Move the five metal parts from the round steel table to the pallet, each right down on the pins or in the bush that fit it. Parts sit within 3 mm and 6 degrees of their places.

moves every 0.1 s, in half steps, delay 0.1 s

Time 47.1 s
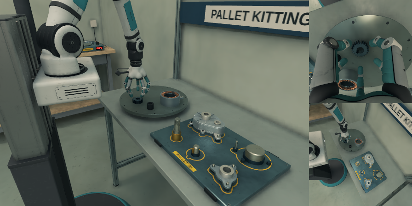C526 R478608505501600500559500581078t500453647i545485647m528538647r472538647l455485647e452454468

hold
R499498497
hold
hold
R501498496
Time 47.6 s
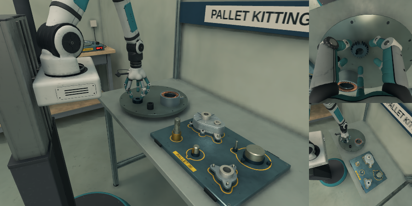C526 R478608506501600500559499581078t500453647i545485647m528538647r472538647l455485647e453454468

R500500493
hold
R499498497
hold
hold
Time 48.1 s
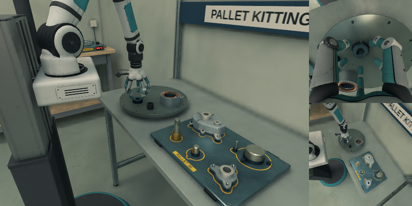C526 R479609505501600500559499581078t500453647i545485647m528538647r472538647l455485647e453454468

R498518499500498500500t500504500i496501500m498497500r502497500l504501500
R498534499499498502500t500505500i495502500m497496500r503496500l505502500
R499536497t500505500i495502500m497496500r503496500l505502500
R501528498t500505500i495502500m497496500r503496500l505502500
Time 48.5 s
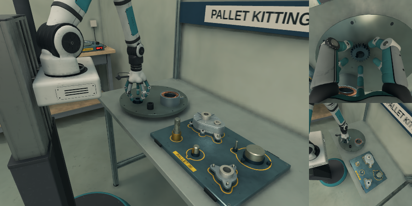C526 R478614505500600499558501581071t500457647i542486647m526536647r474535647l459487647e455457471

R499518497t500505500i495502500m497496500r503496500l505502500
R498508496t500505500i495502500m497496500r503496500l505502500
Rt500505500i495502500m497496500r503495500l505502500
Rt500505500i495501500m497496500r503496500l505501500
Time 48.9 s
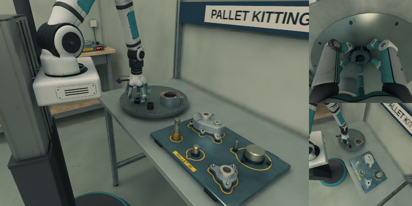C526 R479617505500600499558500581060t500463647i536489647m523531647r477531647l464489647e457460474

Rt500505500i495501500m497496500r503496500l501500500
Rt500500499i499500500m497496500r500500499
Rt500504498i495502498m498496498r503495498l506502498
Rt500509497i489504496m495492497r507490496l513504496
Rt500513496i484505493m492488494r510486494l518506493
Ri483505493m491487494r510486494
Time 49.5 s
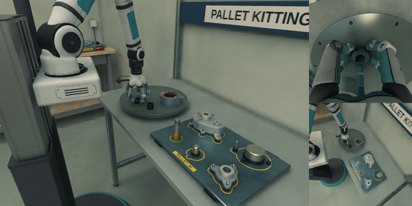C526 R479617505500600500558500581053t500466647i534490647m520528647r480528647l467489647e457460474

hold
Rl515506494
Rm492487494r508486494
hold
R498496499
R498484499
R499470497
R499460497r508485494l515507494
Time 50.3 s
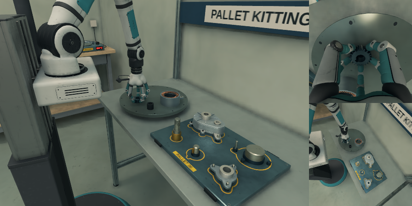C526 R479616505500600500558500581052t500466647i533490647m520528646r480529646l468489647e456459473

R499458497
R499472497
hold
Rm493486494r508485494l514508494
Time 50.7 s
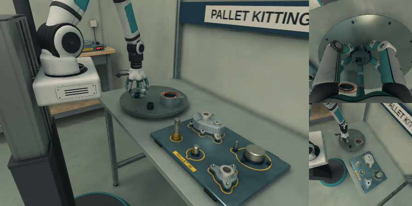C526 R478609505500600500558500581052t500466647i534490647m520528646r480528647l468489647e453455469

hold
R499494497
R501476496502506501500
R505456489502514501500
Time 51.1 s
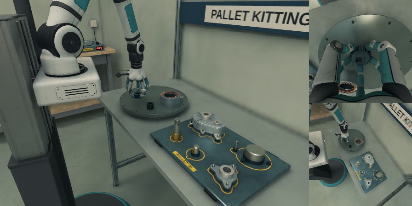C526 R479609505500600500559500581052t500466647i534489647m520528646r480528647l467490647e453455469

R518442466500524500500
R532436442500534500500
R544446424500540500500
R551462414500542500500
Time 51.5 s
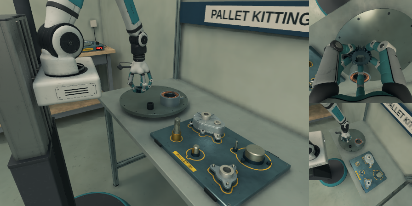C526 R484597497499600501574500567052t500466647i534489647m520528646r480528647l467490647e450448458

R554478409498544499500
R557486406498546499500
R557492406498548499500
R557496406498548499500
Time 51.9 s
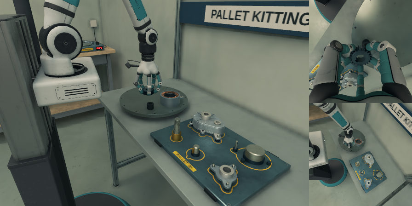C526 R496592477500600501592500538052t500466647i534489647m520528646r480528647l467490647e451444446

R557498406498550499500
R558498404498550499500
R558498404498550499500r507485494l515506494
R558498404500552500500
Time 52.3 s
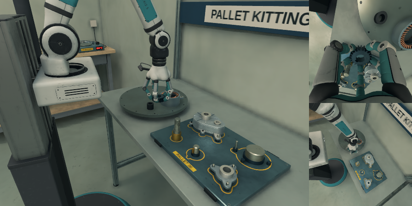C526 R509592457500600501600500501052t500466647i534489647m520528646r480528647l467490647e455444438

R557498406500552500500
R557498406498550499500
R557500406497548501500
R557500406497548501500
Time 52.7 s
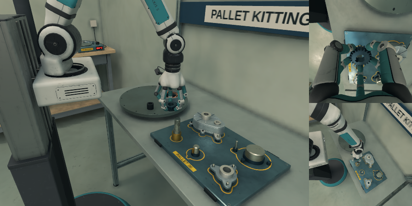C526 R521592436499600501593501463052t500466647i534489647m520528646r479528647l467489647e462446430

R557504406498548499500
R557512406498546499500
R554524409498544499500
R553536415498542499500
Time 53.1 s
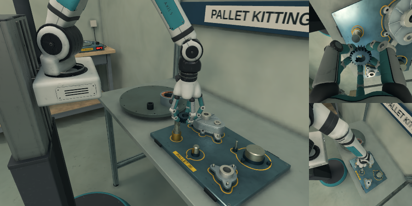C526 R534595416499600501574501433052t500466647i534489647m520528646r479528647l467489647e470451422

R542552431498538499500
R529564450498534499500
R515558474498522499500
R504540491498512499500
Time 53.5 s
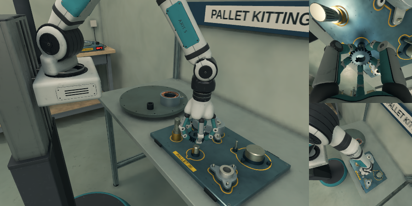C526 R542607402499600501553501415052t500466647i534489647m520528646r479528647l467489647e482461414

R499518502i483504494m493486494r508486494
R496504502
hold
hold
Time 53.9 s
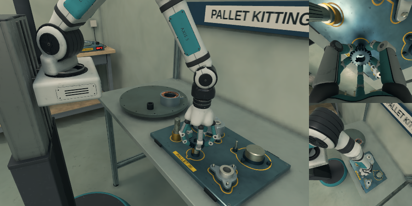C526 R542611402500600501551501414052t500466647i534489647m520528646r479528646l468490647e486464413

R500496500
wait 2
R498498499500502500500
R498500499
R498504499
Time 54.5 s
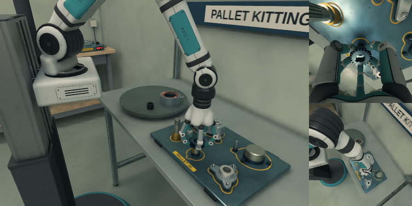C526 R542611402500600500551501414052t500466647i534489647m521528646r479528646l468490647e486465413

R498506499
R497508501
R497512501
R497516501
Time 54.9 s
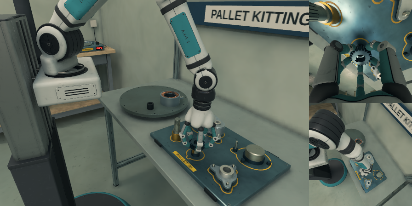C526 R542613402500600500550501413052t500466647i534489647m520528646r479528646l468489647e487466412

R498520499
R498520499
R500516500i483505493r508487495
R500508500
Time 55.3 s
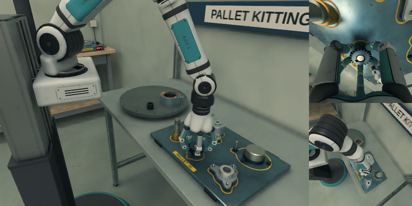C526 R542617402499600500550501413052t500466647i534489647m520528646r479528646l468489647e490469412

hold
R498500499
hold
hold
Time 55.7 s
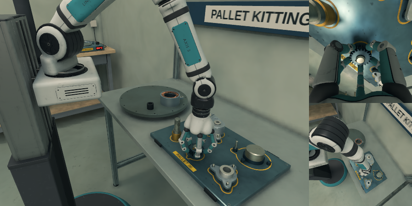C526 R542619402500600500550501413052t500466647i533489647m520528646r480528647l468489647e490470412

Rt500509497i487504495m495490496r506490496l511505496
Rt500503499i496501499m498496499r502497499l504502499
R500496500t500499500i501500500m500501500r499500500l499500500
Rr499500500
Rm501501500r499500500
R497494501t500499500i501500500r500501500l500500499
R497478501t500497500i503499500m502502500r499503500l498499500
R497460501t500493500i506498500m504505500r496506500l494498500
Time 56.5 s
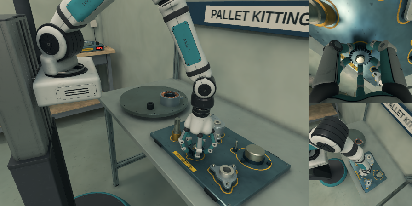C526 R542619402500600500550501413057t500464647i535489647m521529647r478530647l465488647e490469412

R497436505t500491500i508497500m506508500r495507500l490497500
R494418515t500490500i510497500m507509500r494508500l489497500
R489414541t500490500i511497500m507510500r493509500l490497500
R485424565t500490500i511496500m507510500r493509500l490497500
